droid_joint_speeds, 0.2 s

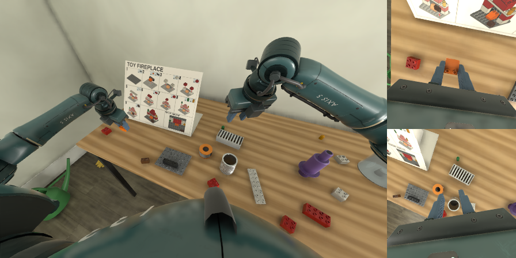R joints 79 32 -64 114 -109 100 55, 459 -80 221, 35 13 -93, 34 -94 0, 35. L joints 42 59 -38 93 -118 85 5, 511 401 66, 25 2 -97, -26 -96 -8, 31. Torso joints 310. Base. Camera 110 11 500, 70 10 -71, 14 -99 0

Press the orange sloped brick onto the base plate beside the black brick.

[0.00, 0.00, 0.00, 0.00, 0.00, 0.00, 0.00, 0.69, -0.06, -0.01, -0.09, 0.84, -0.29, 0.24, 0.80, 1.00, 0.000, 0.000, 0.000, 0.00]
